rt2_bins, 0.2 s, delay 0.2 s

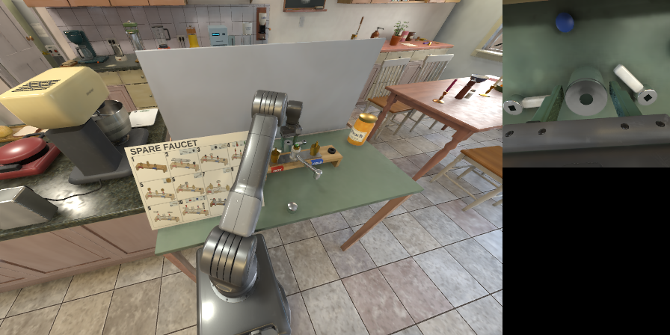R 635 -423 39, 0 0 -100, -1 100 0, 66. Base. Head -14 46. Camera -89 -21 662, 68 -16 -72, -24 -97 0

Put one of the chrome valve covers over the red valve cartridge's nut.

0 128 128 128 128 128 128 195 128 128 128 128 128
